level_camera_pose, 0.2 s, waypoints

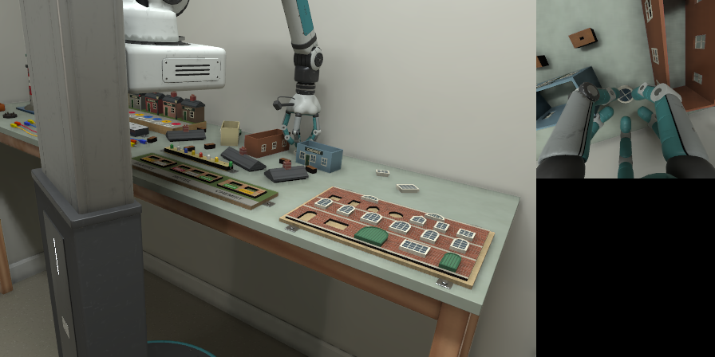R 124 347 1288, 0 100 0, 40 0 92, 40, tips 0 -28 147, 27 -8 147, 16 23 147, -16 23 147, -26 -9 147. Base. Camera 1244, 2 35 94, 100 -6 0
R531587572500600500540500592040t500500500i500500500m500500500r500500500l500500500 B500500500

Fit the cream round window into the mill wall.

R531589572500600500539500592041t500499500i500500499m500500499r500500499 B500499500
